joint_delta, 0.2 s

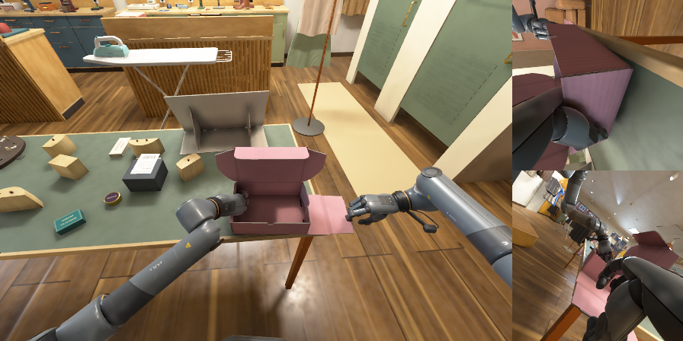R joints 22 57 -25 71 130 -85 -98, 493 -299 33, -1 51 -86, -3 86 51, 27, tips 17 16 109, 26 74 108, 6 44 74, -13 40 66. L joints 3 33 -38 115 12 -40 -51, 550 106 33, 76 18 -62, -14 98 11, 4, tips 21 -46 123, 25 -67 123, 6 -67 123, -14 -66 120. Torso joints 669. Base. Head 3 46. Camera 129 3 626, 70 4 -72, 5 -100 0

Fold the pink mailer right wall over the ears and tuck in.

R509467491458482493475496t500502498i500501500m500500501r500500501 L486495500487476533491496t501476488i499509498m500503499r500502500 B500500500
